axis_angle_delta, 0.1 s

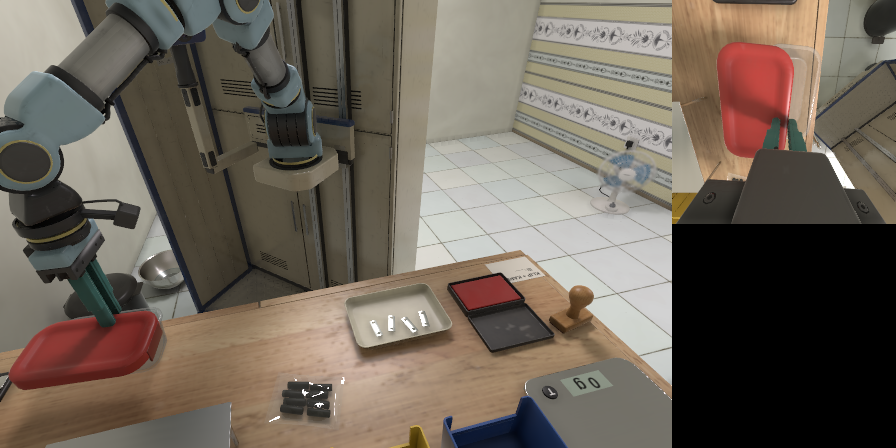R 268 -704 108, -1 0 -100, -65 76 1, 11. Camera 753 -807 474, -48 68 -55, 84 54 -6

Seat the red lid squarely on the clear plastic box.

position: -1.6 1.1 0.0; rotation: 0.31 0.94 0.14 4.0; gripper: 0.0
